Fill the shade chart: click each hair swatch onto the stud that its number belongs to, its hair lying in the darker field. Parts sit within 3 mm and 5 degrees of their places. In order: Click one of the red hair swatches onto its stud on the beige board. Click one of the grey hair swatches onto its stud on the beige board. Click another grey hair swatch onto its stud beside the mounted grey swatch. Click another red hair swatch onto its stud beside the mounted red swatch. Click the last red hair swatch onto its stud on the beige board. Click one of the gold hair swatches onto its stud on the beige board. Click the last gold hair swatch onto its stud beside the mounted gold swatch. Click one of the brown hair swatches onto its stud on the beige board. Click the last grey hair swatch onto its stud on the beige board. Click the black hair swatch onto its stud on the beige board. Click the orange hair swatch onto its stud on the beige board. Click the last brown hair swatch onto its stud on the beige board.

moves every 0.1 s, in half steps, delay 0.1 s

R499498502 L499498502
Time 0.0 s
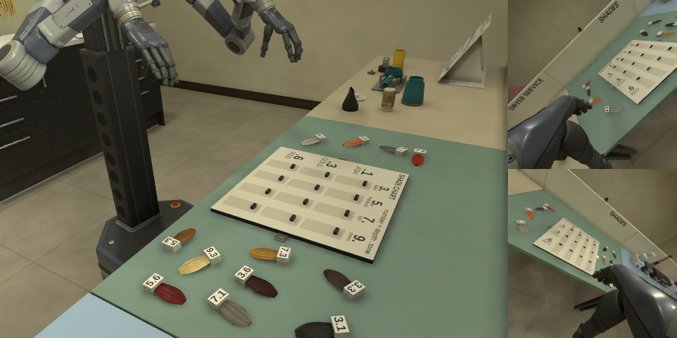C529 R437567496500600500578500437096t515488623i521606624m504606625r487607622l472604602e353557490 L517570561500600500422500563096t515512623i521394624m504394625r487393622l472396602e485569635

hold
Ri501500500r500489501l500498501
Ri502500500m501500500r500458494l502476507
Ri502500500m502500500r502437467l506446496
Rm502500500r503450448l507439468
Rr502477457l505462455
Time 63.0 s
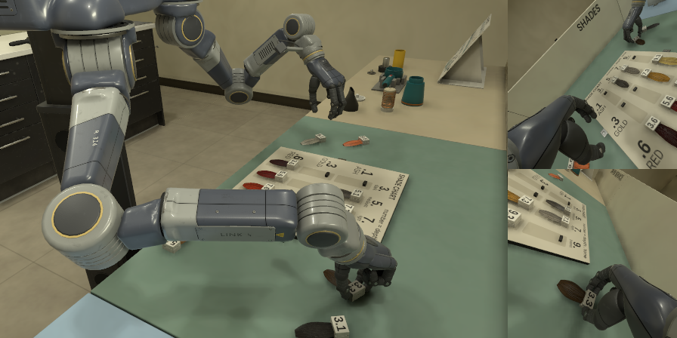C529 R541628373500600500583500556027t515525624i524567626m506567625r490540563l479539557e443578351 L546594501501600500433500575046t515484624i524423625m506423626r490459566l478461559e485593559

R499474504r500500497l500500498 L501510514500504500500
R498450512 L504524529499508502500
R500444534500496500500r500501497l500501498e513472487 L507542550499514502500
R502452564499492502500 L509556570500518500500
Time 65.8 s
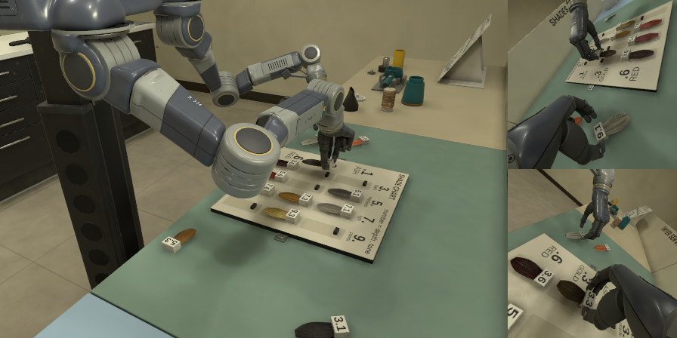C529 R546619474500600500550500587027t515525624i524567625m507567625r490543555l478542551e493571384 L551623536500600500462500592046t515484624i524423625m506423626r490459566l478461559e472597563

R497500495
hold
hold
hold
R500512500502500501500 L500512497500498500500
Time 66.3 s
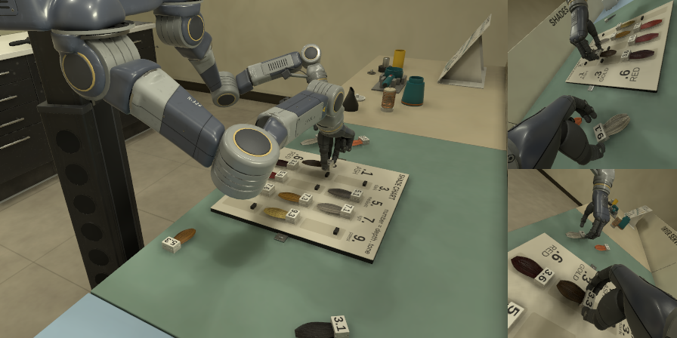C529 R546619473500600500550500587027t515525624i524567625m507567625r490543555l478542551e493571383 L551623536500600500462500592046t515484624i524423625m506423626r490459566l478461559e472597563

R503526500504500501500t501515496i499492498m499493497 L499524494t500496500i500504500m500505500
R503530500t500505499i500497499m500498499 L498522496t500495500i500505500m500506500
R498524499t500499500i500501500m500501500 L498512499i500505500m500506500
R498514499t500498500i500502500m500502500 L498506499t500496500i500505500m500506500
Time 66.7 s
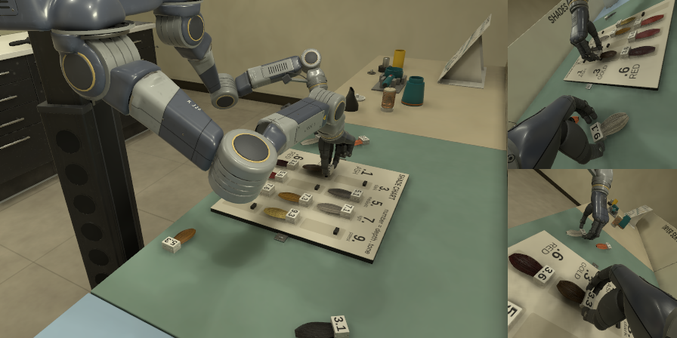C529 R546623473499600502550499587027t515525624i524567625m506567625r490543555l478542551e492574384 L551627536500600500461500592039t515481624i524426625m506427626r490459566l478461559e472598562

Rt500497500i500503500m500503500 Lt500496500i500505500m500506500
R497498497t500496500i500504500m500504500 Li500505500m500506500
R497492497i500505500m500505500r500498504l500498504 Lt500499500i500505500m500503499
R497476497m500503500r500499503l500499503e508482496 Lt500501500i500506500m500501499
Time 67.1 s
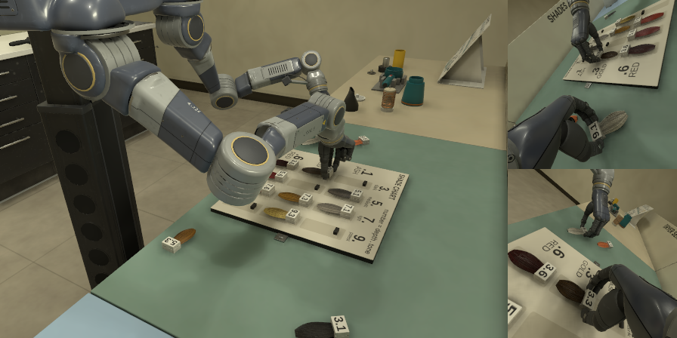C529 R546625473499600502550499587034t515521624i524570625m507571625r490543555l478542551e491575384 L551628536500600500461500592030t515478624i524432626m506433626r490459566l478461559e471598561

R495462496498500499500r500498507l501498506 L498496499t500499500i500501500m500502499
R484470479496498499500r500499504 L498486499t500490498i499503499m500505499r500500499l501500499
R474490465l500500503 L497474500t501481496i499506498m499509497r500500497l501500497
R482512472r500500502l500500502 L497464497t502477494i499509497m499510496
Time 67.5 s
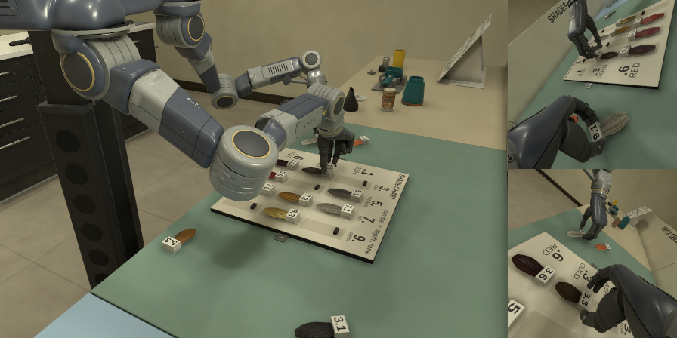C529 R545620471500600500549500587039t515519624i524574625m507574625r490541562l479539557e492572382 L552627536500600500461500592029t515478625i524434626m507434625r490459566l478461559e472598562

R492528488r500500502 L497460497m499511496r500500497
R497536497r500500502 L498470499i499510497r500500497l500500498
R498540499497500500500i499501500r500500502l501500501 L500482500l500500498
R497542495 L500492500m500511496r500500497l501499498
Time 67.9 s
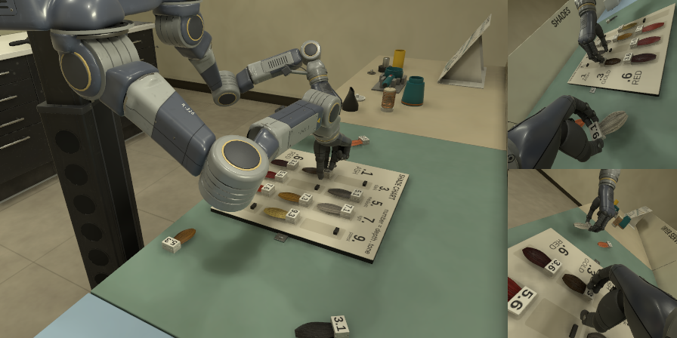C529 R543622469501600502549498587038t515519624i524572625m506572624r490541564l478539559e489574379 L551620535500600500461500592026t515476624i524435625m506435625r490460562l479460556e473596563

Ri500504502m500504502 Lr500500497l501499498
R496522492i500505503m500506503
R496506492i500506503e512486502 Lr500499497l500500498
R497504495i500506502m500506502
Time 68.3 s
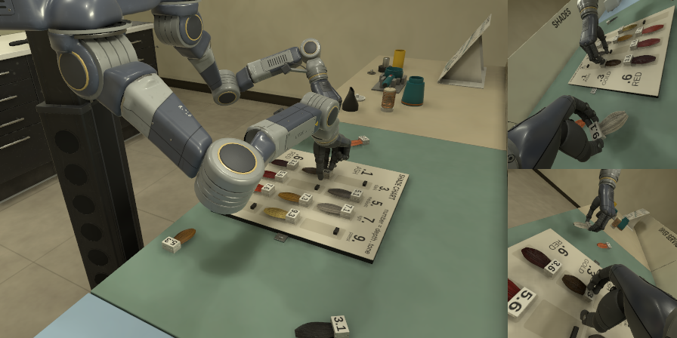C529 R543622468501600503549497587038t515519624i524572625m506572625r490541565l479539559e489575379 L551619535500600500461500592026t515476624i524435625m506435625r490460559l479459553e474596563

Rm500505502
R498506499i500505501 Lr499499499l500499499
hold
R498504499t500497500i500508500m500507501 L498498496
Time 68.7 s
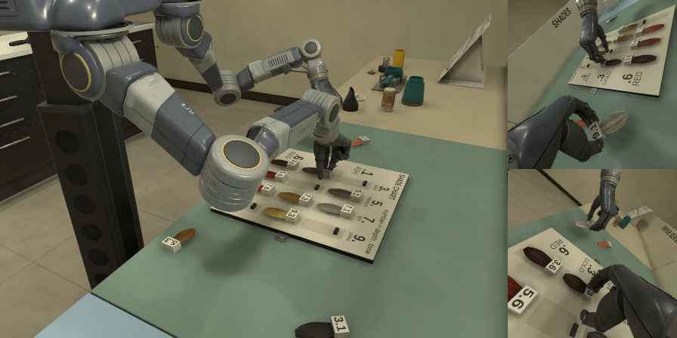C529 R543622468500600501549499587040t515519624i524574626m506574626r490541565l479539559e489574379 L551619535500600500461500592026t515476624i524435625m506435625r490458557l479459551e474596564

R499492492497498500500i500508500 L498492477502504501500r500498499e506494502
R498478480i500507500m500507501 L494484454502508501500e513492500
R493470455500494500500i500500499m500502500 L490482421500514500500e522498490
R487472424500488500500i500496499m500497499 L488484393500522500500e531500479
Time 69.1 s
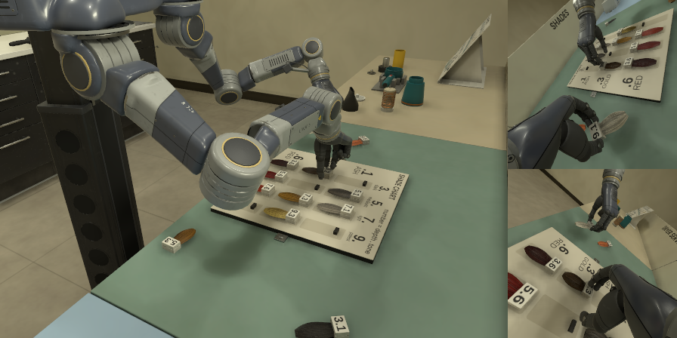C529 R543619465500600500548500588050t515517624i524582626m506581627r490541565l479539559e488572375 L551617529499600500465500594026t515476624i524435625m506435625r490457556l478459551e476595563

R486480398500484500500 L485488371500526500500e541498472
R486488379500482500500m500497499 L485494362500528500500e548496467
R484496372500482500500 L483498361498528499500e552494463
R483498374500482500500 L485498362498528499500
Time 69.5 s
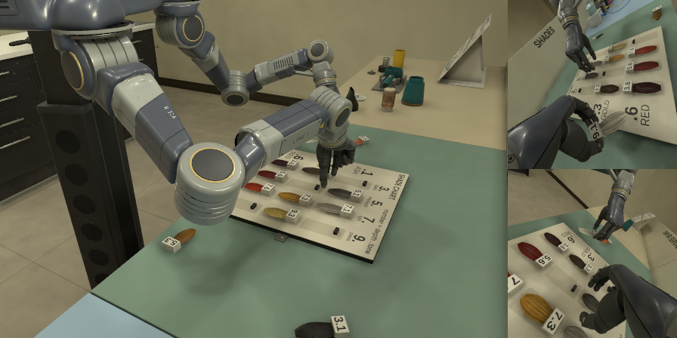C529 R540616445501600500538500592046t515516624i524578625m506578626r490541565l479539559e479572365 L549615505499600501482499598026t515476624i524435625m506435625r490457556l478459551e483595558

R483500374499482502500 L483498364500528500500
R484500372499480502500e453496469 L485500365500528500500
R485500371499480502500e461490472 L485500368498528499500
R485500371500482500500e468486476 L485500371498528499500
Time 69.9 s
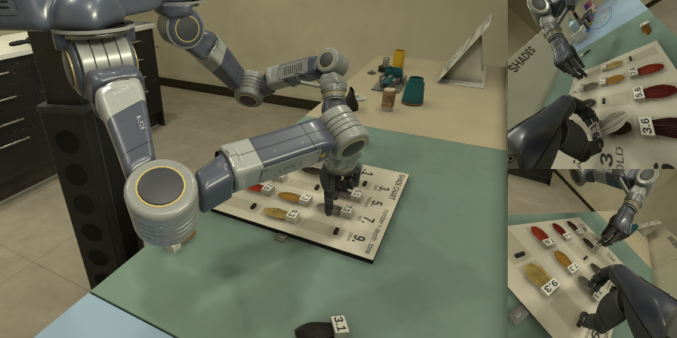C529 R537615417501600500525500597046t515516624i524578625m506578625r490541565l479539559e465572356 L546615474499600501503499600026t515476624i524435625m506435625r490457556l478459551e497592547

R484498369500482500500e474484481 L485498371498528499500
R483498371499482502500e484480484 L487498372498528499500
R483500371497480500500e497476487 L487498375497528500500
R485502371498480499500e506472490 L488500378497526500500
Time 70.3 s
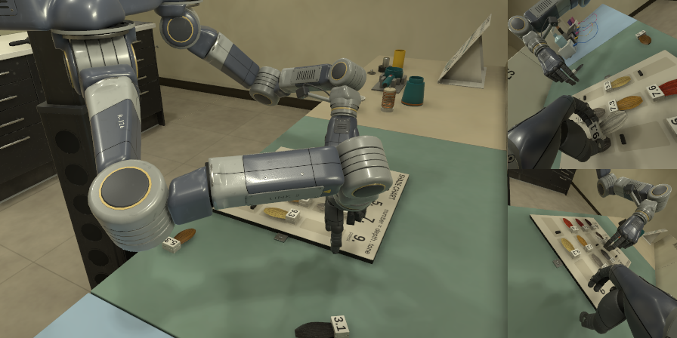C529 R534615389500600501512499599046t515516624i524578625m506578625r490541565l479539559e459569351 L543615445500600501525499597026t515476624i524435625m506435625r490457556l478459551e509584529

R485508381500484500500e514476496 L490502387498524499500
R486516395499486502500e524478502 L490506403498522499500
R490528419497488500500 L493510427498518499500
R494534445497490500500 L495514449498514499500
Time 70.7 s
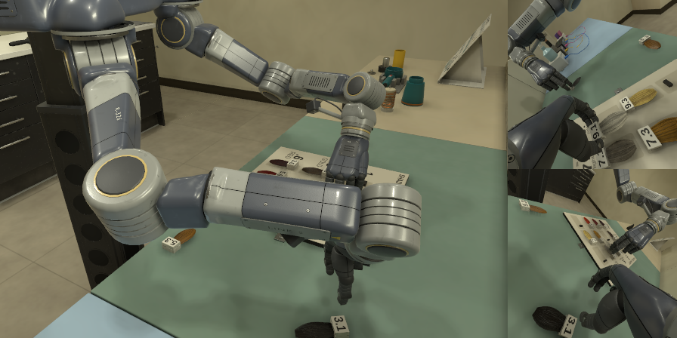C529 R531618359500600501498499600046t515516624i524578625m506578625r490541565l479539559e462564350 L540616418499600501544499590026t515476624i524435625m506435625r490457556l478459551e515574502

R496524471497494500500 L497508472
R497512487 L498504490498502499500
hold
hold
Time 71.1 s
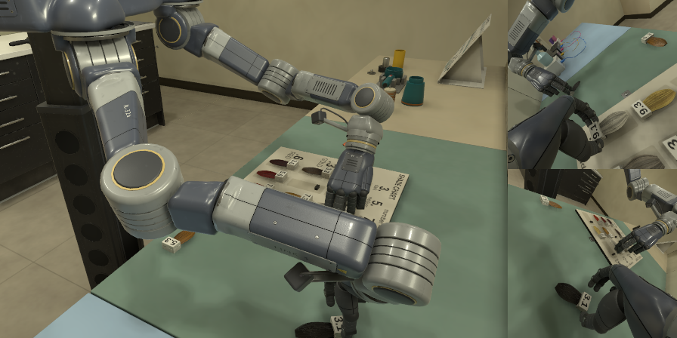C529 R530623353500600500495500600046t515516624i524578625m506578625r490541565l479539559e464564351 L540618412500600501549500587026t515476624i524435625m506435625r490457556l478459551e514572497

hold
hold
L499498502
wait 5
R498498506 L499498507
hold
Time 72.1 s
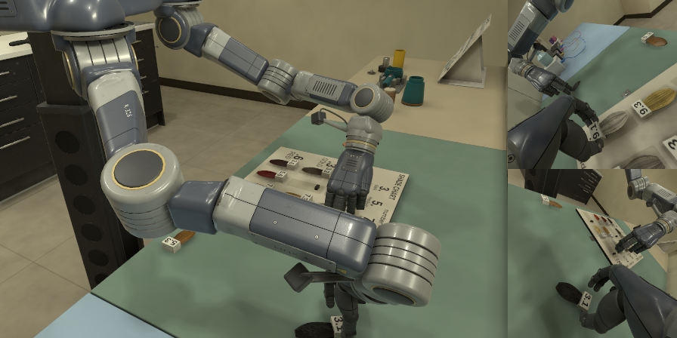C529 R530623353500600500495500600046t515516624i524578625m506578625r490541565l479539559e464564351 L540618412500600500548500587026t515476624i524435625m506435625r490457556l478459551e514572497

hold
hold
R501512506500498500500 L497514500500504500500
R501524508t500504500i500496500m500496500 L496528499500506500500t501484496i499507498m500509496
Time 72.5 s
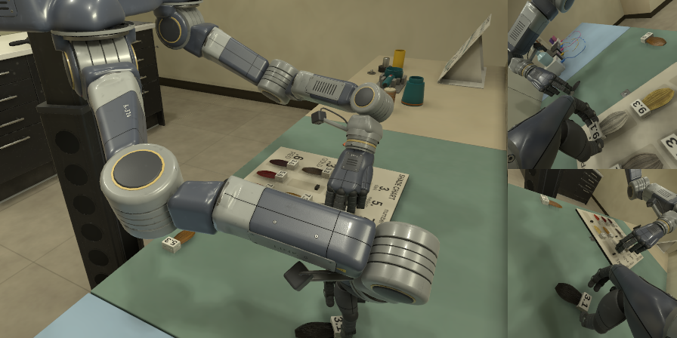C529 R530623353500600500495500600046t515516624i524578625m506578625r490541565l479539559e464564351 L540618413500600500548500587026t515476624i524435625m506435625r490457556l478459551e514573498

R499522507500498500500m500495500 L497528500t500495499i500502499m500503499
R497512503t500504500i500496500m500495500 L497522503t500501500i500499500m500499500
R499504502t500504500i500496500m500495500 L497514503t500502500i500498500m500498500
Rt500504500i500496500m500495500 Lt500502500i500496500m500496500
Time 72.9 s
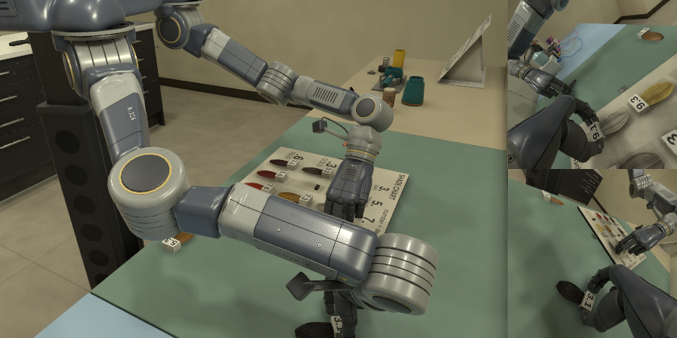C529 R530628354500600500493500600038t515520624i524574625m506573625r490541565l479539559e465566353 L540624412500600500551500586029t515479624i524434625m507435625r490457556l478459551e513574496

Rt500504500i500496500m500495500 L499500502t500503500i500495500m500496500
Rt500504500i500496500m500495500 L499492504t500503500i500494500m500492500r500502504l500500503
Rt500499500i500496500m500499500 L499474504t500501500m500495500r500501503l500501503
R497496503t500499500i500496501 L501460508t500499500r500502507l501502506
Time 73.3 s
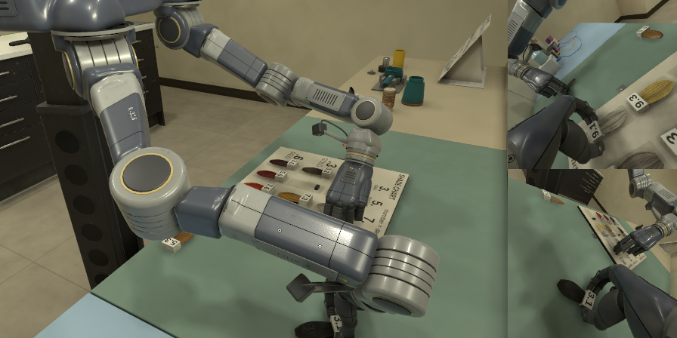C529 R531628354500600500493500600030t515523625i524569625m506568626r490541565l479539559e466566353 L540625412500600500551500586038t515482624i524429625m507429625r490457557l478459552e513574496

R496486502t500503499i500501500m500498499 L509470523r500501504l500502504
R496474502t501512498i500498499m500495498r500500499l500500499 L516492537500498500500r500500504l500500503e508498525
R497464503t501519496i499495498m500492497r500500497l500500497 L511514530r500500502l500500502e505502519
R499462504t501521494i499491497m500489496 L504528514r500500502
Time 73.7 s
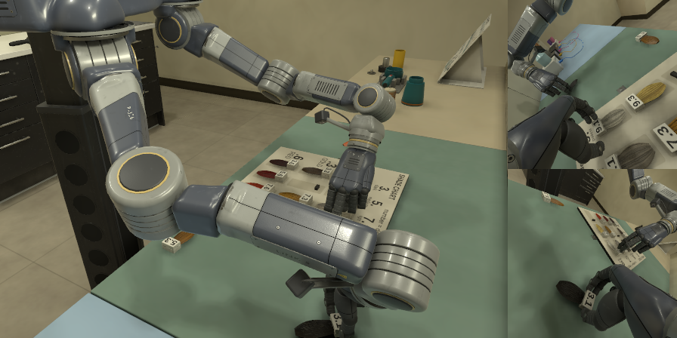C529 R530626354500600500493500600029t515524624i524568625m506567625r490541565l479539559e465565352 L542619417500600500550500586040t515481624i524426625m507426625r490459563l478461557e514573500

R497470503i499490497r500500497l501500497 L497534503
R499480502r500500497l501501498 L500540503r500500502l501500501
Rl501501498 L501544506i500498501m499498501r500501501
Rr500500497l500500498 Li500496502m499496502r500501501
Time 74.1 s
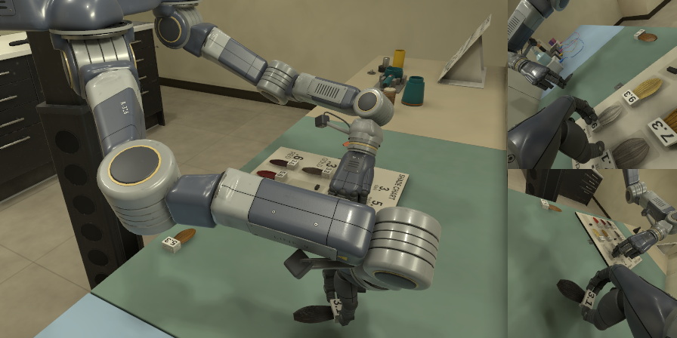C529 R530619354500600500493500600027t515525624i524567625m507567625r490541561l479539556e464563351 L542622417499600498550502586037t515481624i524429624m507429624r490459565l479461559e514574500

R503502500 L504524508i500494503m499495503
Rr500501497l500500498 L504506508m500494503
L501504506i500494502m500494502
Li500495501
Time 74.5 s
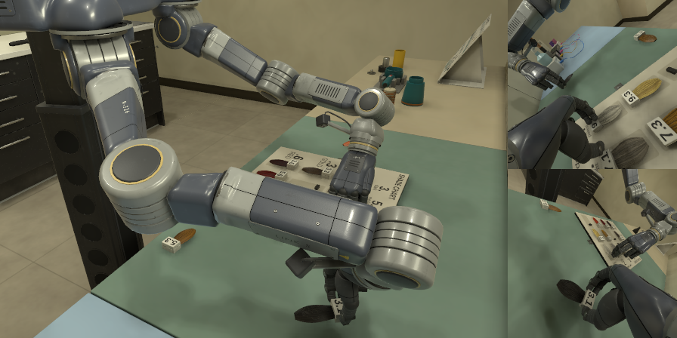C529 R530619354500600500493500600027t515525624i524567625m507567625r490541558l479540553e465563351 L543622418499600498550502586039t515481624i524427626m506427625r490460566l479461559e514574500

Rt502519495r499501499l500501499 Lm500496501
hold
R499498504 L499504502t500503500i499492500m500494501
R505492519500502500500m499489496r500501499l500501499e501494498 L501492508501498498500i499491500
